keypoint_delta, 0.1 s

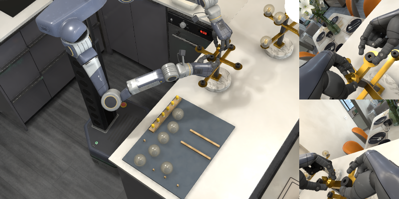R 201 1360 1232, 54 25 80, 83 0 -56, 20, tips 15 21 125, 15 69 126, 6 43 74, -10 41 66, -22 40 59. L 237 1353 1299, 0 100 -1, -58 1 82, 16, tips 18 -32 123, 24 -64 126, 5 -62 124, -10 -43 56, -22 -42 51. Base. Camera 1614, -6 80 59, 100 8 0

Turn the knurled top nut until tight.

R500500499513500492488500509t501506499i500500500m500500500r500500500l500500500 L499500498505499488489500514t494470486i497521492m500511495r500500500l500500500 B500500500
